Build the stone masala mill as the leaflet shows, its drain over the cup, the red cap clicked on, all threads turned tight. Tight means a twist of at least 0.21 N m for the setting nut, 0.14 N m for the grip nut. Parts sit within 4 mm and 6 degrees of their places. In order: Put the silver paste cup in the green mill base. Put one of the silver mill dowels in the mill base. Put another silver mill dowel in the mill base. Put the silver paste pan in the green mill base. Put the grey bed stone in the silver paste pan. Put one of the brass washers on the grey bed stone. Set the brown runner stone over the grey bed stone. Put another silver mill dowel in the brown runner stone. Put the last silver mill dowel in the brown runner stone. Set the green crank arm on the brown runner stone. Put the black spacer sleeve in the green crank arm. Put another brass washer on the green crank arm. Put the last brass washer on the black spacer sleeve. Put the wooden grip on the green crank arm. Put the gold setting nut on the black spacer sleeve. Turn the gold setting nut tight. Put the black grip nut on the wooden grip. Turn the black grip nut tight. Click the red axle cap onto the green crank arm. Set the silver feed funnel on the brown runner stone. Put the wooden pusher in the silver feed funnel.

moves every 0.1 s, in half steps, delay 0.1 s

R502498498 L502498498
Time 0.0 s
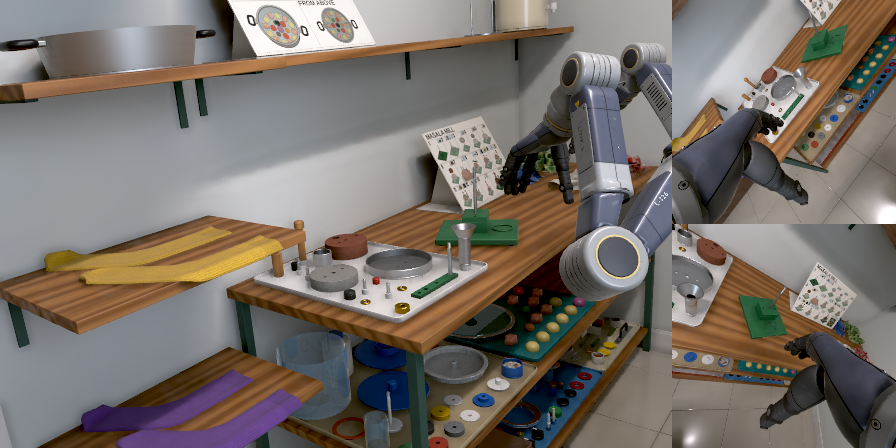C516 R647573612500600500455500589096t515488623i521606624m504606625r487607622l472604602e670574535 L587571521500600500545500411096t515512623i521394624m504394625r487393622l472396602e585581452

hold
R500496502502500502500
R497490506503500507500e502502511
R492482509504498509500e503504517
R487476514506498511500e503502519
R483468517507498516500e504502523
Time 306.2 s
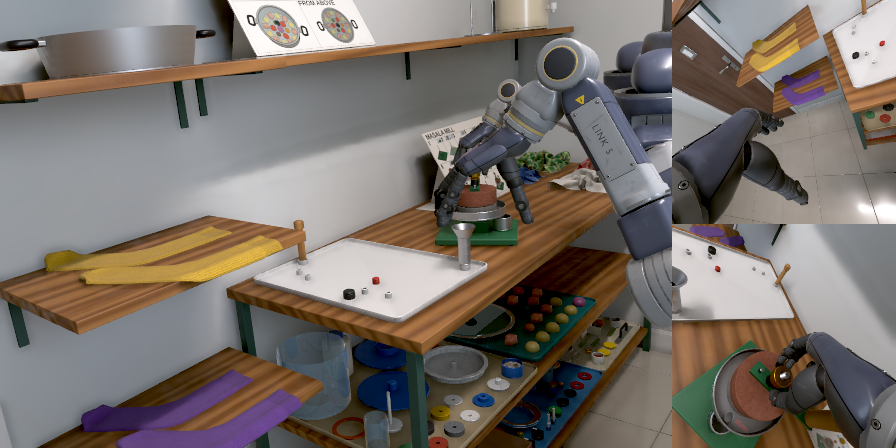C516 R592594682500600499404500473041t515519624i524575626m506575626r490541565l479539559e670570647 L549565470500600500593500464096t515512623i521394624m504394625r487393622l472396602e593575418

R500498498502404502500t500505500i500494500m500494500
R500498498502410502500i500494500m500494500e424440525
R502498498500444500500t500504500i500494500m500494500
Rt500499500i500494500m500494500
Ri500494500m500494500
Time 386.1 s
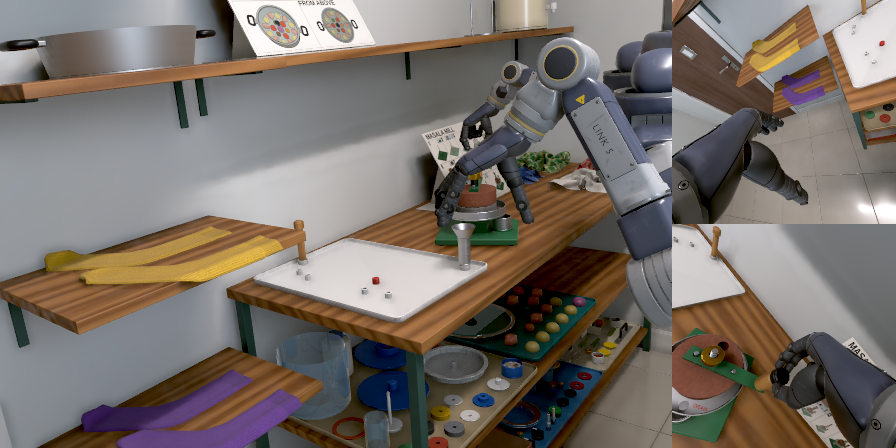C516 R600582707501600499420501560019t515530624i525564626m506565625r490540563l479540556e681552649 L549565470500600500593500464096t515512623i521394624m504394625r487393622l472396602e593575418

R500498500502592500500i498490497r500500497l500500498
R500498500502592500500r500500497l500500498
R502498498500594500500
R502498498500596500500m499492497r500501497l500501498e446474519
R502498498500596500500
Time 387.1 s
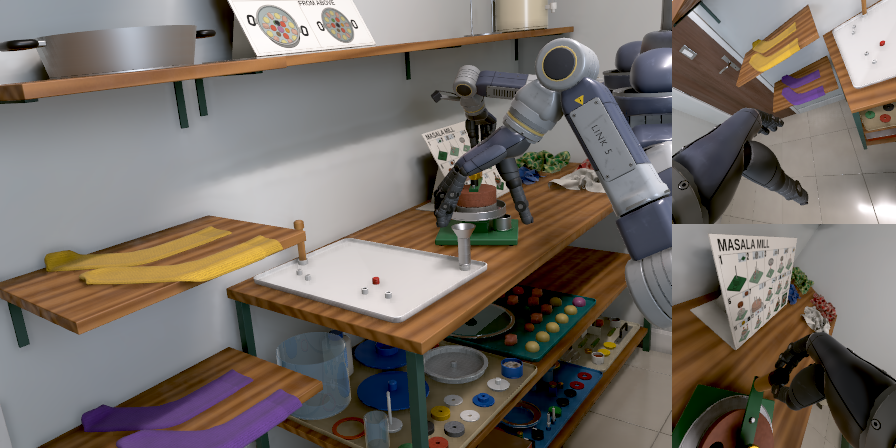C516 R599582707500600500553500585021t515528624i524564625m506565625r490541557l478541552e657543654 L549565470501600500593500464096t515512623i521394624m504394625r487393622l472396602e593575418

R504498499500436502500t500498500i500503500m500503500
R504498499500410502500t500497500i500504500m500504500e585512489
R502498498500404500500t500495500i500506500m500505500r500500502l500500502
R500500498500402500500i500505500m500504500r500499504l500500503e573520481
R498500498500402502500m500503500l500500503
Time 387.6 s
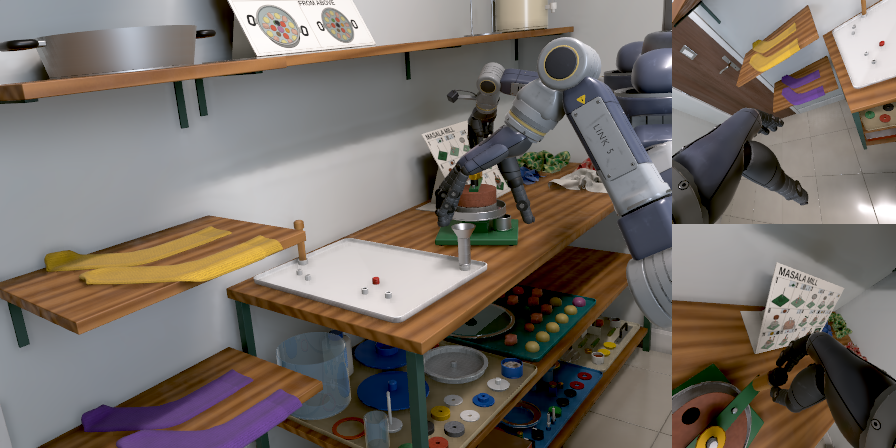C516 R600582707501600500470501595034t515522624i524571625m506571625r491540560l478540555e677547651 L549565470500600500593500464096t515512623i521394624m504394625r487393622l472396602e593575418

R500498498500404502500r500500505l500500503
R500498498500406502500
R500496500499408504500r500501503e501522496
R502498500499408504500r500500502l501499502
R502498498502408502500t500505500i499495500m500495500l501499502
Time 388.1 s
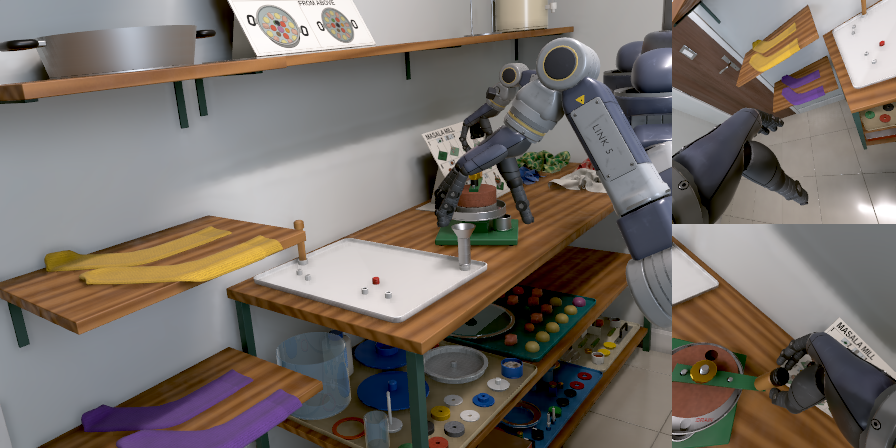C516 R600582707500600499407501537035t515522624i524572625m506572625r491540565l478539558e679553649 L549565470500600500593500464096t515512623i521394624m504394625r487393622l472396602e593575418

R500498498502406502500
R500498498502422502500t500505500i500494500m500495500
R500498498502460500500t500504500i500495500m500495500
Rt500504500i500495500m500495500e494490501
R502498498500502500500t500499500m500495500
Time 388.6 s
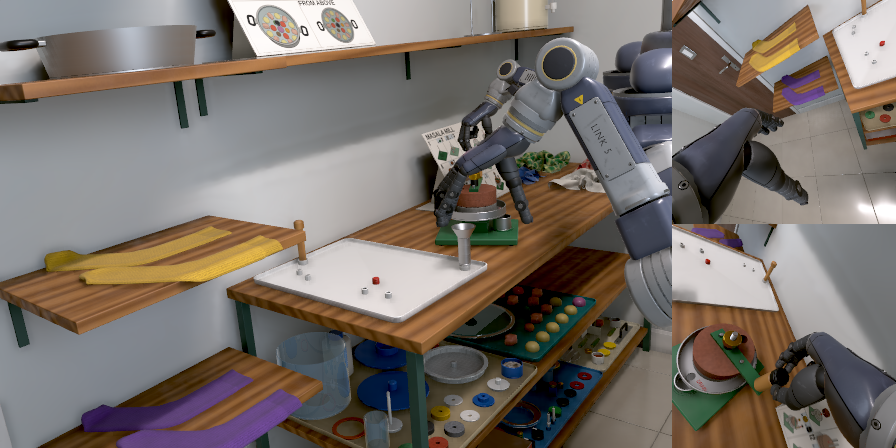C516 R600582707500600500400500494023t515527625i524564626m506565625r491540566l479539559e668551652 L549565470500600500593500464096t515512623i521394624m504394625r487393622l472396602e593575418

R502498498500522500500t500503499m500499499
R502500498500558498500t501510497i499495498m500496498r499501498l500500499
R504498499500584500500t502517495i499493497m500494497r500500497l500500497e564510483
R504498499500592500500t502518495i499492497m500493497r500500497l501500497
R503498496500592500500i499491497r500500497e530502489
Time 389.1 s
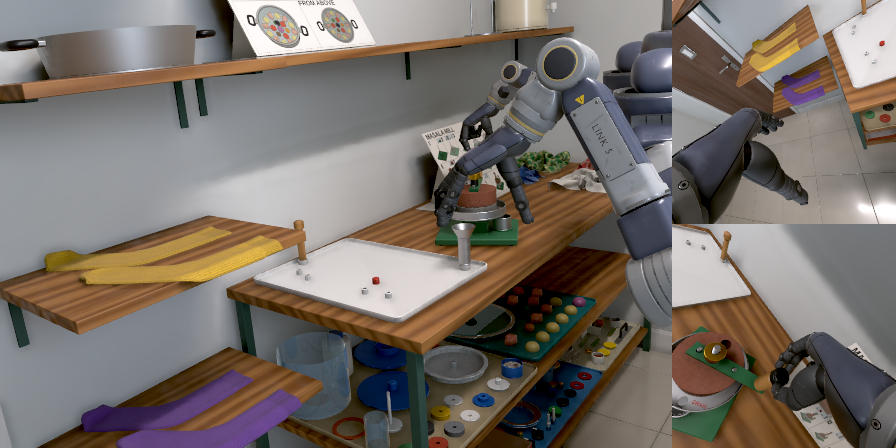C516 R600582707501600500412501547020t515529624i524564625m506564625r490540563l479539557e680552649 L549565470500600500593500464096t515512623i521394624m504394625r487393622l472396602e593575418

R500498498500594500500t502515496i498490497m500492497r500500497l501501498
R500498498500596500500r500500497l500500498
R500498498500596500500r500500497l500500498
R502498498500596500500r500501497l500500498
R502498498500596500500
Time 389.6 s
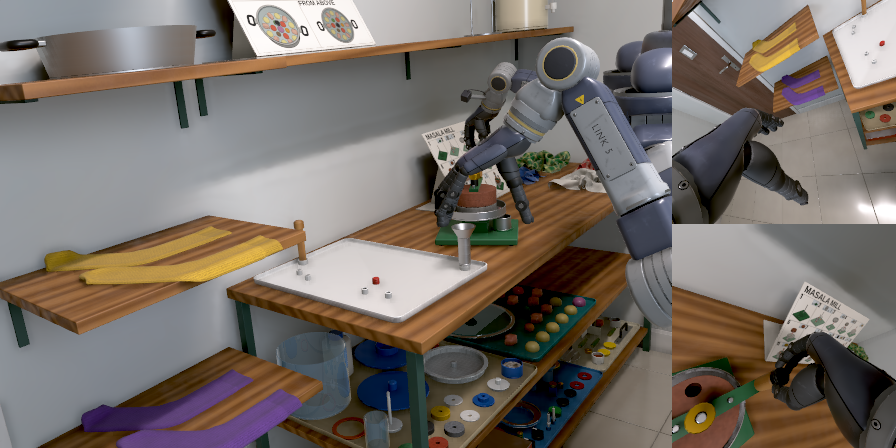C516 R600582707500600500491500600020t515529624i524564625m506564625r491541558l479540553e676549651 L549565470500600500593500464096t515512623i521394624m504394625r487393622l472396602e593575418

R502498498500596500500r500501498l500501498e423470519
R502496498500596498500
R502496498500580498500e417478509
R502496498502542500500t502516495r499501499l500501499
R502496498502512500500
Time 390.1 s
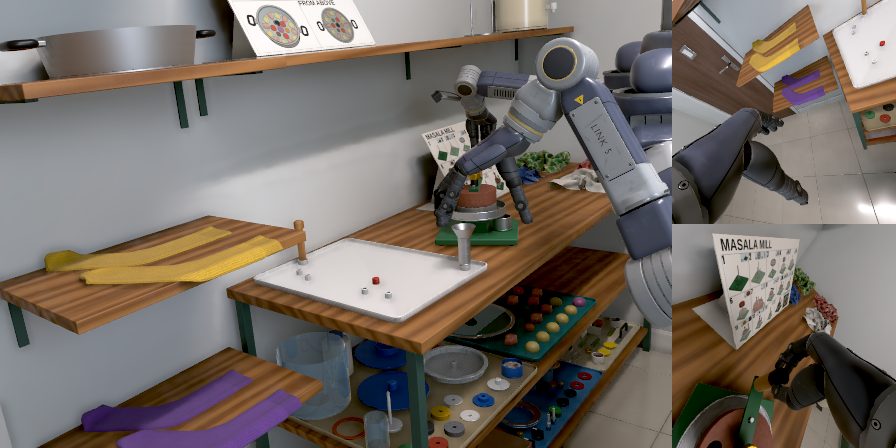C516 R600582707500600501553500585020t515528624i524563625m506563625r490542556l478541551e658544654 L549565470501600500593500464096t515512623i521394624m504394625r487393622l472396602e593575418

hold
hold
hold
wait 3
Rt502510498i499495499m500496499r500501500
R502496498500492500500t500502500i500499500m500499500r500501500
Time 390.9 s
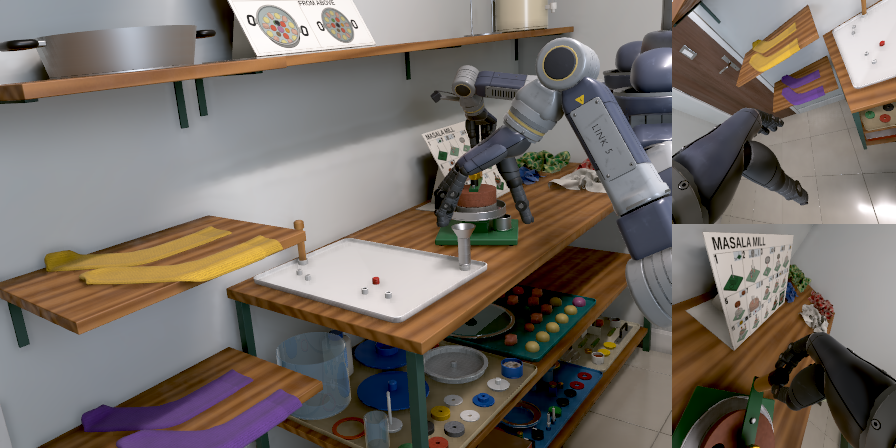C516 R600582707500600500552500585020t515528624i524564625m506564625r490542556l478542551e657544654 L549565470500600500593500464096t515512623i521394624m504394625r487393622l472396602e594575418

R502496500500458500500t500499500i500501500m500501500r500499500
R502498500500424500500t500498500i500502500m500502500r500499500
R502498498500408502500t500497500i500504500m500504500e586512487
R503500496498404502500t499495500i500507500m500507500r500500501l500499501
R503500496500404502500i500506500r500498503
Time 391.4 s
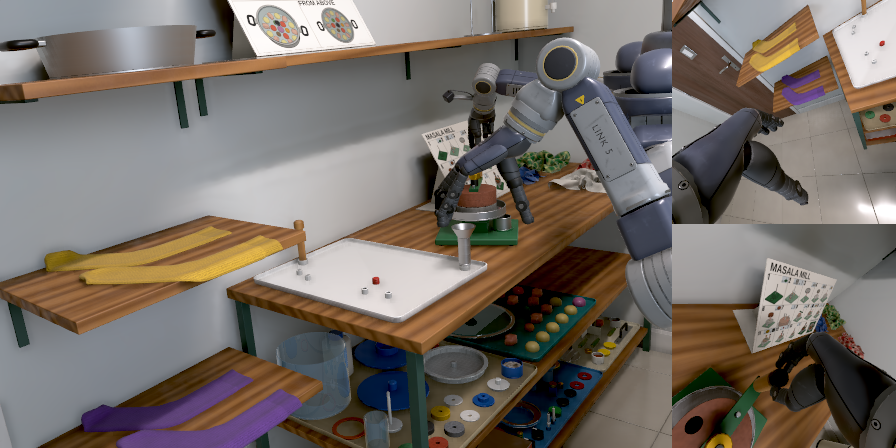C516 R600582707500600500480500598032t515522625i524570625m506570625r490541557l478541552e674547651 L549565470500600500593500464096t515512623i521394624m504394625r487393622l472396602e593575418

R500500498500404502500t500498500r500499506l501498505e548528482
R500500498500406502500r500499504l501499504
R502498498500408502500r500500503
R502500498500408502500r500500502l500500502
R500498500500408502500t500504500i500497500m500497500r500500504l500499504e470506509
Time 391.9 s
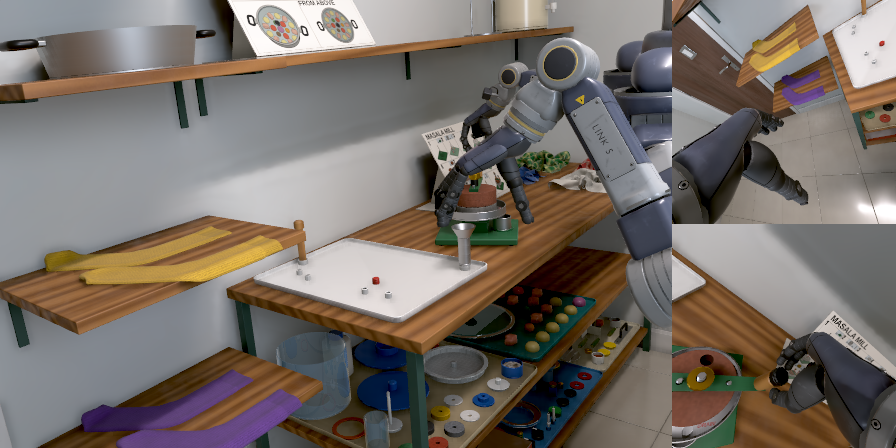C516 R600582707500600500416500554035t515521625i524572626m506572625r490540562l479540556e680554649 L549565470500600500593500464096t515512623i521394624m504394625r487393622l472396602e593575418

R500500498500408500500t500506500i500494500m500495500
R502498498502408500500m500495500
R500498498502436502500t500505500i500494500m500495500
Rt500505500i500494500m500495500
Rt500500499i499494500m500495500
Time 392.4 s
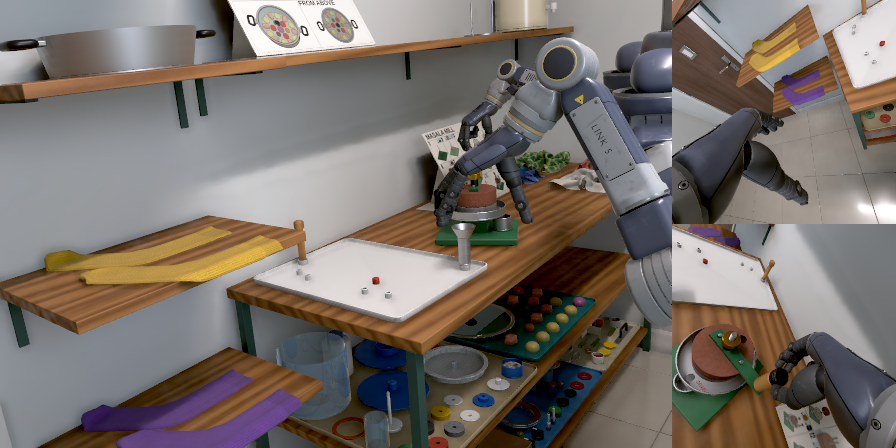C516 R600582707499600500400499494022t515527625i524564626m506564626r490540566l478539559e668551652 L549565470500600500593500464096t515512623i521394624m504394625r487393622l472396602e593575418

R504498499500504500500t500502499i499498499m500499499
R504500499500534498500t500508498i499496498m500497498e534506492
R504500499500572498500t501515496i499493497m500494497r500500497l501501498
R504498499500590500500t502518495i499491497m500493497
R502498498500592500500t502518495i498490497m499492497r500500497l501501497e545498486
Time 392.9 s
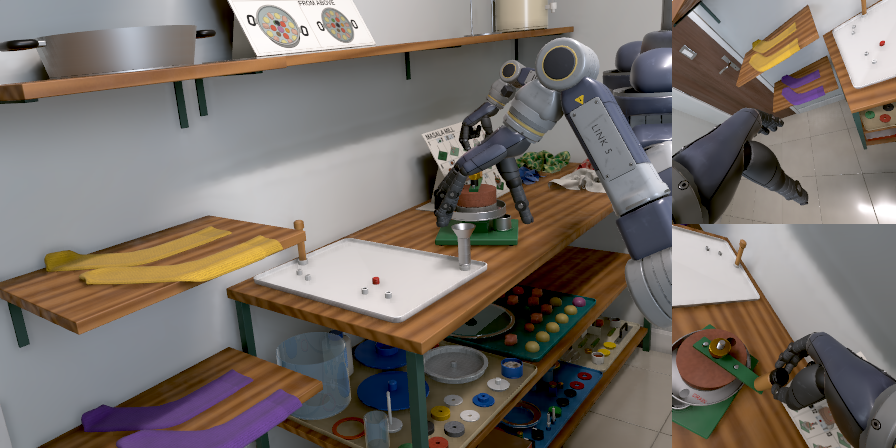C516 R600582707500600500411501546020t515529624i525564625m507564625r490540563l479539558e678554649 L549565470500600500593500464096t515512623i521394624m504394625r487393622l472396602e594575418

R502498498500592500500r500500497
R500498498500592500500r500500497l500500498
R500498498500592500500r500500497l500500498e488468508
R502498500500594500500
R502498500500596500500t503517495r500501497l500501498
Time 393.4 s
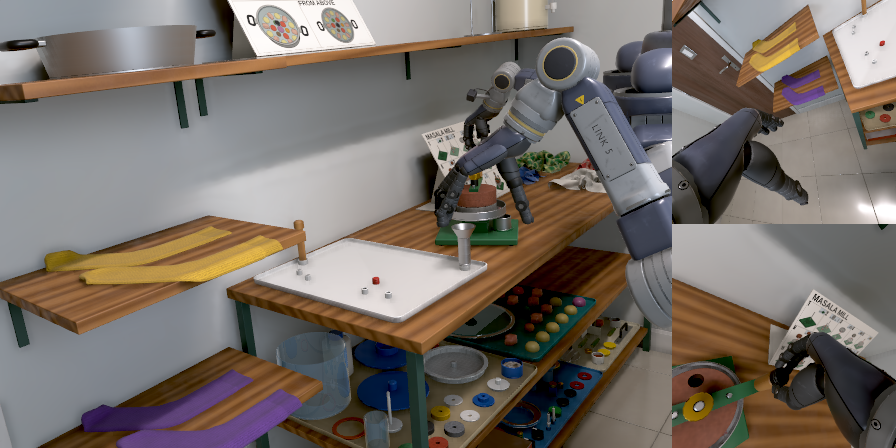C516 R600582707500600500469501595019t515529624i524563625m506564625r490540560l479540554e678547650 L549565470500600500593500464096t515512623i521394624m504394625r487393622l472396602e593575418

R502498500502596500500e429474520
R502498500502596500500l500501498
R502498500500596500500t502516495
R502498498500570500500t501508498i499496499m500497499e425484509
R502498498500530498500t500501500i500501500m500501500r500500501l500500501
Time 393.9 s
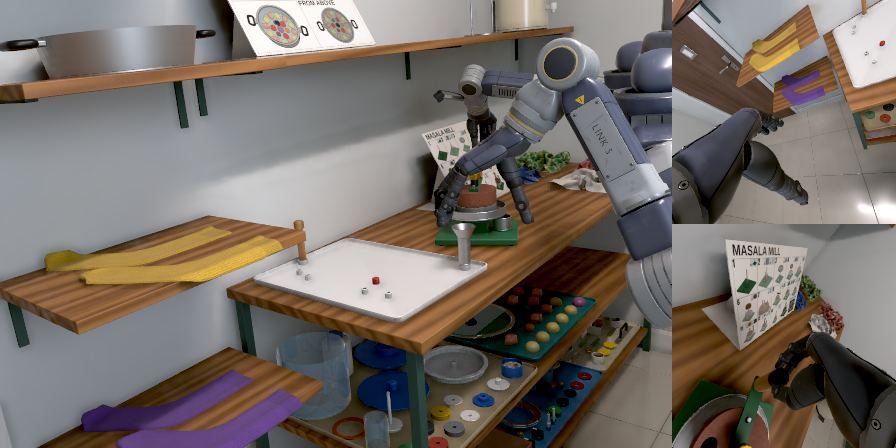C516 R600582707500600501550500587020t514528624i524563625m506563625r490541557l478541552e659543654 L549565470500600500593500464096t515512623i521394624m504394625r487393622l472396602e593575418

R504498499498482500500t500499500i500502500m500502500
R504498499498436500500t501498500i500503500m500503500
R504500499500410502500t500497500i500504500m500504500
R502500498500404502500t500494500i500507500m500506500r500500502l500500501e582516485
R500498498500404502500t500496500r500500504l500500502
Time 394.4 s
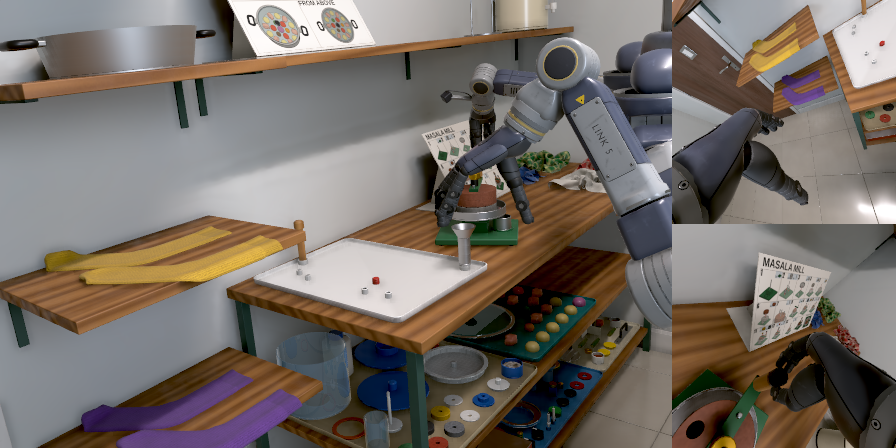C516 R600582707501600500488500599033t515522624i524570625m506570625r490541559l478541554e673545652 L549565470500600500593500464096t515512623i521394624m504394625r487393622l472396602e593575418

R498500498500402502500m501503500l501498503
R498500498500404502500r500500504l501498503e542528483
R500498498500406502500l501499503
R502496500500408502500l500500502
R502498500499408504500r500500502l500500502
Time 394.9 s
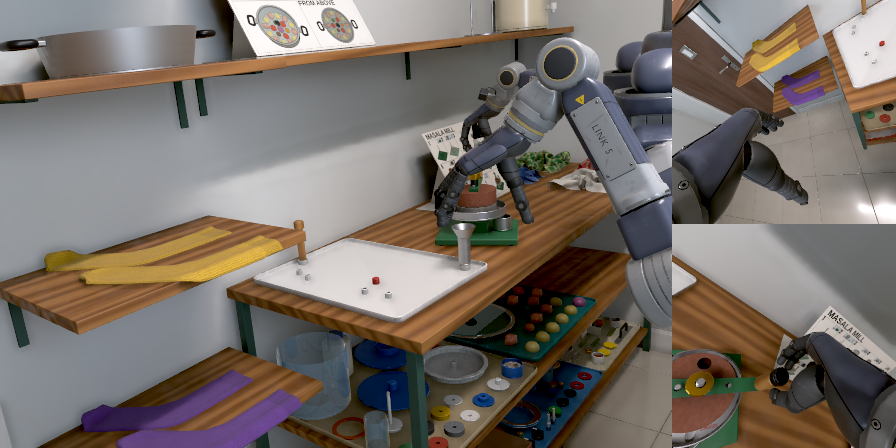C516 R600582707501600499420501560036t515521624i524572625m507572625r490541564l479539558e681552649 L549565470500600500593500464096t515512623i521394624m504394625r487393622l472396602e593575418

R500498498500408502500t500506500i500495500m500495500
R500498498502406502500e440486519
R500498498502422502500t500505500i500495500m500495500
R500498498502460502500t500505500i500495500m500495500
Rt500504500i500495500m500495500
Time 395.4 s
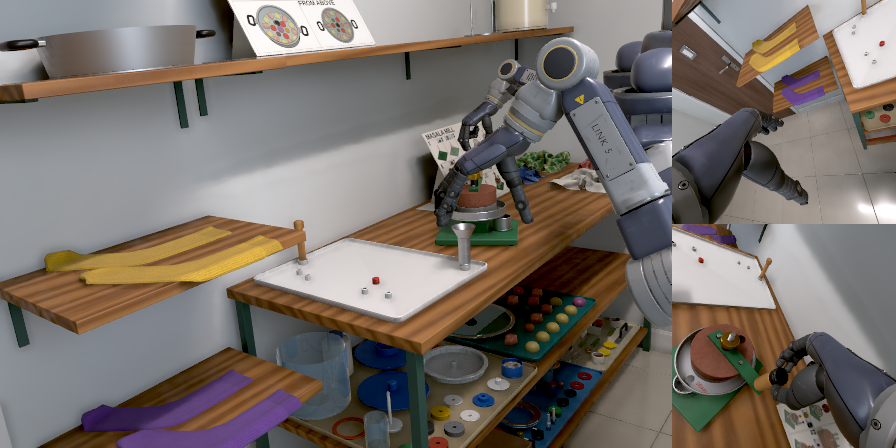C516 R600582707499600500400499494024t515527625i524566625m507565625r490540566l479539559e669550652 L549565470500600500593500464096t515512623i521394624m504394625r487393622l472396602e593575418

Rt500499500i500495500m500495500
R502498498500520498500t500503499i499498499m500499499
R502500498500558498500t501511497i499496498m500496498r500500499l500500499
R504498499500586500500t502518495i499494498m499494497r500500497l500500497e566514482
R504498499500592500500i499493498m499493497l501500497
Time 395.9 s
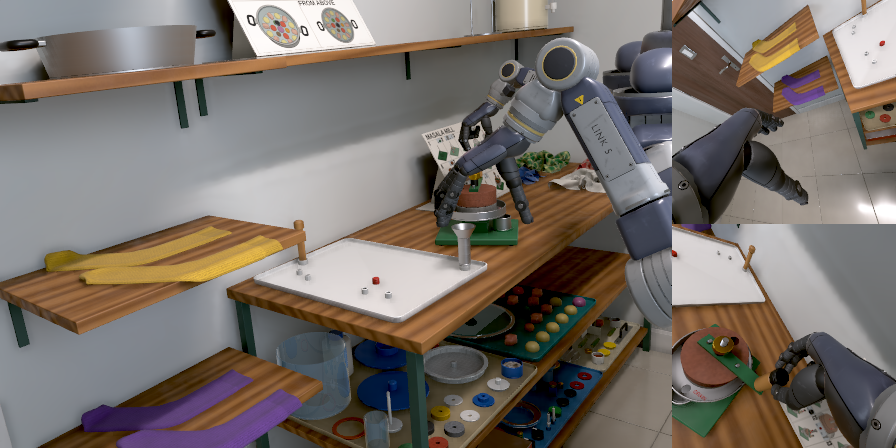C516 R600582707500600500408501539020t515529624i524564625m506564625r490540564l479539557e677553650 L549565470500600500593500464096t515512623i521394624m504394625r487393622l472396602e593575418

R502498498500592500500t502517495i498491498m499492497r500500497e530502489
R500498498502592500500r500500497l501501498
R500498498500592500500l500500498
R502498500500594500500r499500497l500500498
R502498500500596500500i499491497l500500498
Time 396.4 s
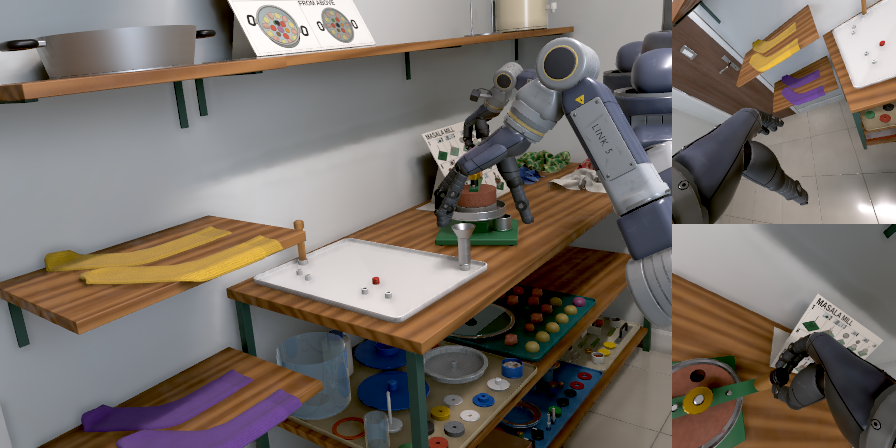C516 R600582707500600500471500596020t515529624i524564626m506564625r490540560l479539554e679550650 L549565470500600500593500464096t515512623i521394624m504394625r487393622l472396602e593575418

R502498500500596500500r500501497l500501498
R502498500500596500500t502516495i499492497l500501498e423470519
R502498500500596500500r500501498e416464515
R502498500500584498500t502517495r500501499l500501499
R502496498500548498500
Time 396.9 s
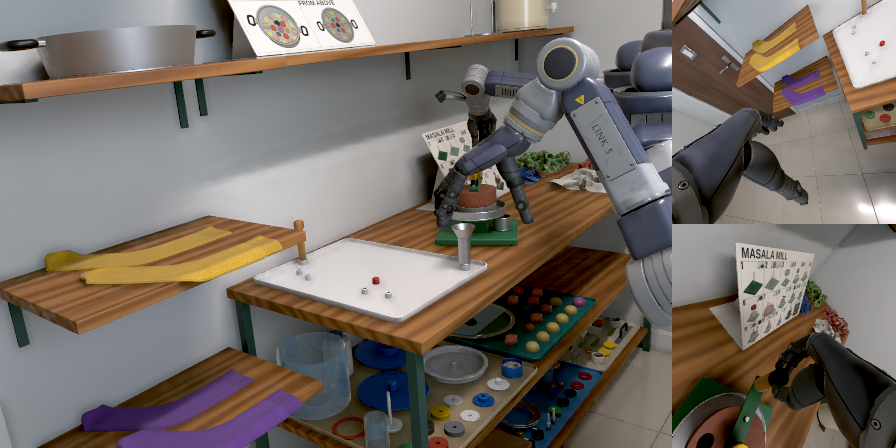C516 R600582707500600500548500588020t514528624i524563625m506563625r490541557l478541551e659544654 L549565470500600500593500464096t515512623i521394624m504394625r487393622l472396602e594575418

Rr499501499l500501499
Rt503517495r499501499
hold
Rt502512497i499495499m500495498
Rt500503500i500499500m500499500
Rt500499500i500501500m500501500
R502498498500498500500t500498500i500502500m500502500
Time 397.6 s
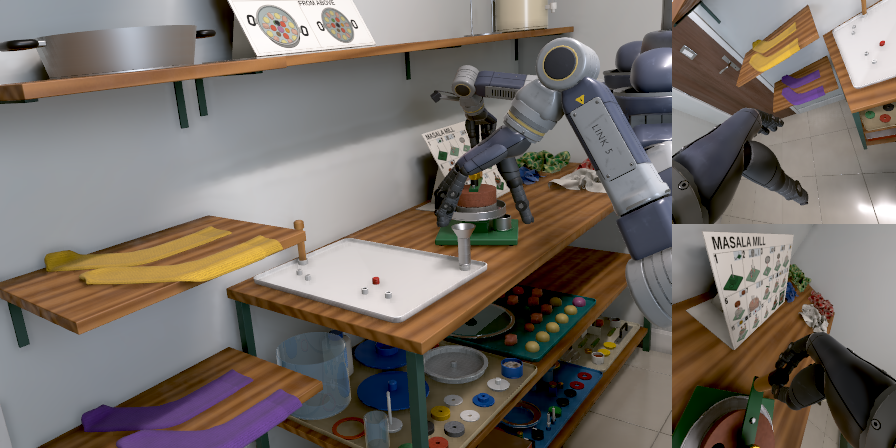C516 R600582707500600500553500585022t514527625i524564625m506564625r490543556l478542551e657544654 L549565470500600500593500464096t515512623i521394624m504394625r487393622l472396602e594575418

R502498498500486500500t500497500i500503500m500504500
R502498498500450500500t500496500i500505500m500506500r500499501l500499501
R500500498500416502500i500505500r500500503e583508491
R502500498500404502500t501498500r500499504l501498505
R502500498500402502500r500499507l501499504
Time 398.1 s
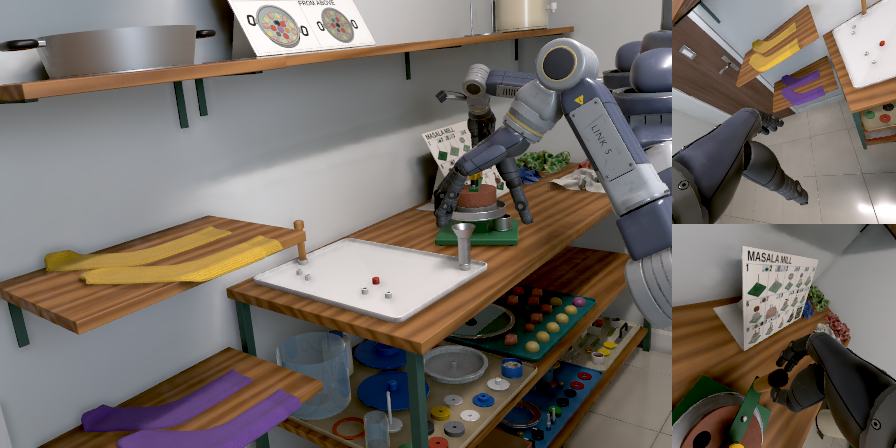C516 R600582707500600500511500599032t514523625i524570625m506570625r490542558l478541552e672546652 L549565470500600500593500464096t515512623i521394624m504394625r487393622l472396602e593575418

R500500498500402502500m501501500l501499506e562524481
R500498498500402502500r500499505
R500498498500404502500r500500502l501499502
R502498498500406502500r500500502l500500502
R502500498500406502500r500500501l500500501
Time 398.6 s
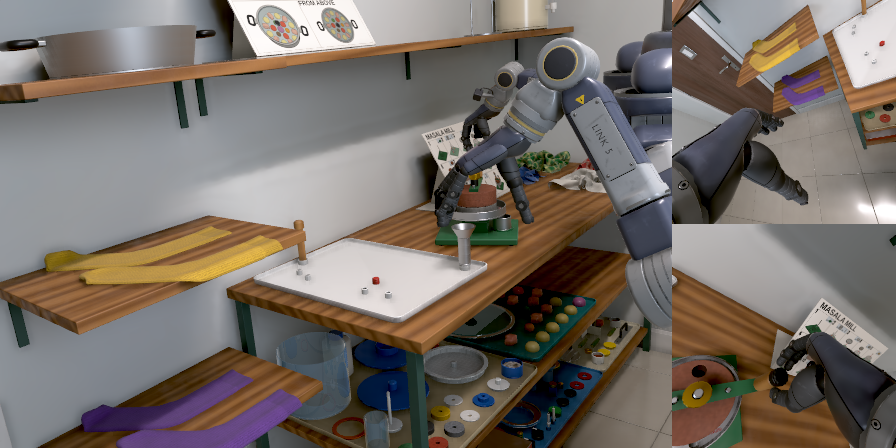C516 R600582707501600500428501569034t515522625i524571625m507571625r490540565l479539559e681553649 L549565470500600500593500464096t515512623i521394624m504394625r487393622l472396602e593575418

R500500500500406502500t500505500i500496500m500496500e461502511
R500500500500404502500t500506500i500495500m500495500
R500496498502408502500t500506500i500495500m500495500
R501498496502444502500t500505500i500495500m500495500
R502498498502482500500t500500499i500495500m500495500
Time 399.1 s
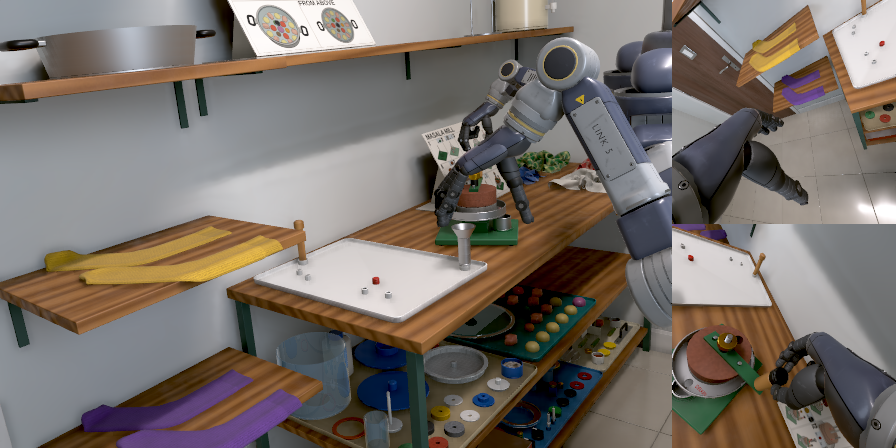C516 R600582707499600499400499492024t515527625i524565625m507566625r490540566l479539559e667550653 L549565470500600500593500464096t515512623i521394624m504394625r487393622l472396602e593575418

Rt500501499i499495500m500495500
R502498498500502498500t500512497i499495499m499495498r500500499l500500499
Rt502524493i498491496m499491495r500500497l501500497
R504498499500504500500t503532488i498486494m499487493
R502498498500516500500r500500497l501501497
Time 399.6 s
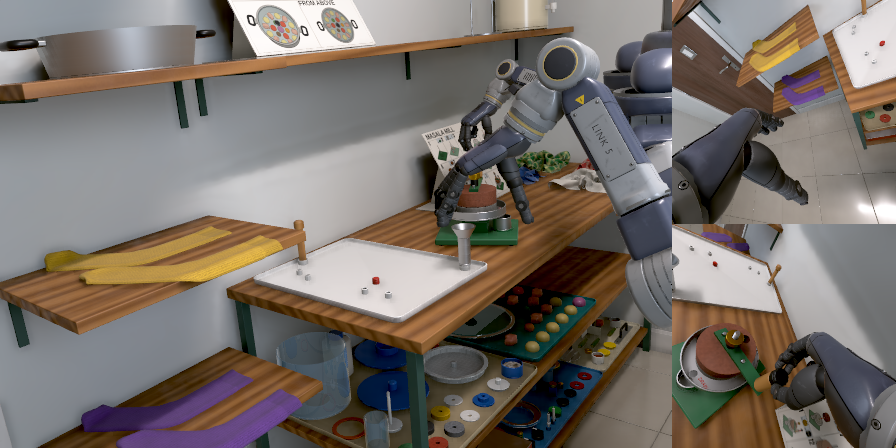C516 R600582707500600500401500490019t516529624i524563625m506563625r490540564l479539557e667550653 L549565470500600500593500464096t515512623i521394624m504394625r487393622l472396602e593575418

R500498498500528500500i497485495r500500497
R500498498502534500500t503529489l500500498e536506492
R500498498502536500500r500500497l500500498
R500498498500536500500
R502498500500532502500r500501497l500501498
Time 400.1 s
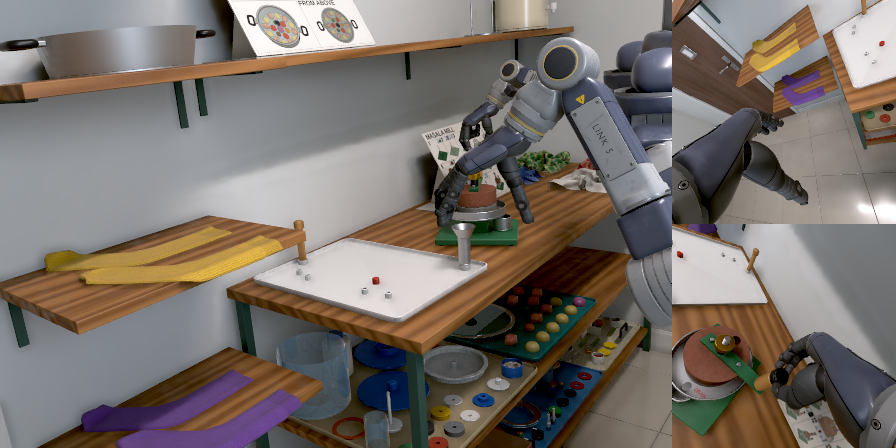C516 R600582707500600500402500521019t514529624i524563625m506563625r490540560l479540554e675553650 L549565470500600500593500464096t515512623i521394624m504394625r487393622l472396602e593575418

R502498500500520502500
hold
Rt506529489m500486494r500501498l500501499
hold
R502498500500504500500
R502498500500520498500r500501499l500501499
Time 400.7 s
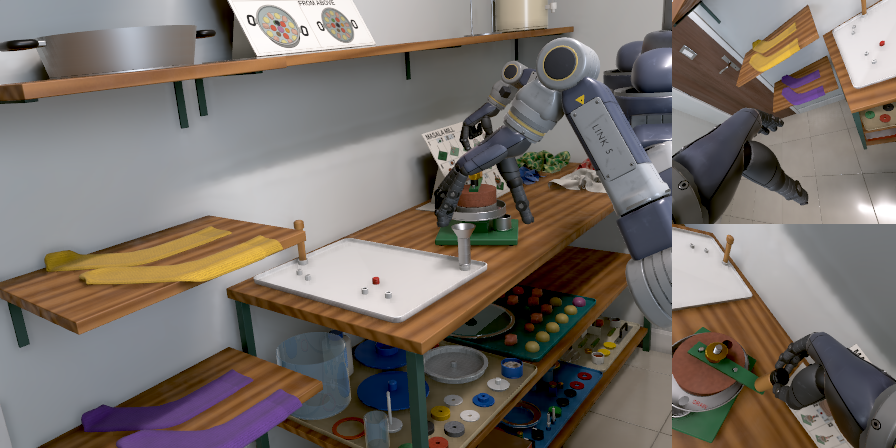C516 R600582707499600499405500531019t513529624i524563625m506564625r490542556l478541551e677553650 L549565470500600500593500464096t515512623i521394624m504394625r487393622l472396602e593575418

R502498500500536498500
R502498500502544500500
R502498500502548500500e519488495
R504498503500548500500t509529489
R504498503500548500500
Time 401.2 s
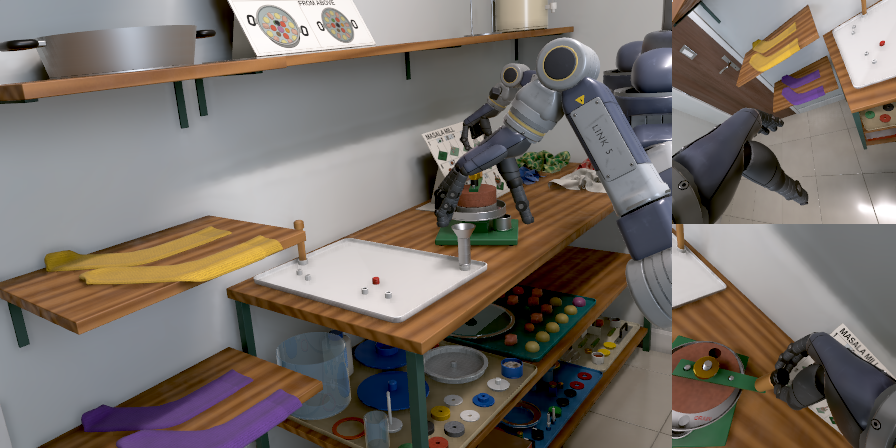C516 R599582707500600500424500565018t510530624i524562625m507564625r490543556l478542551e682552648 L549565470500600500593500464096t515512623i521394624m504394625r487393622l472396602e593575418

R504498503500548500500t512529488m499485493
R504496503500548500500
R504496503500548498500t513530488e493478505
R506498503500548498500t515530489m498484493
R506496503500550498500t518530489i497489496
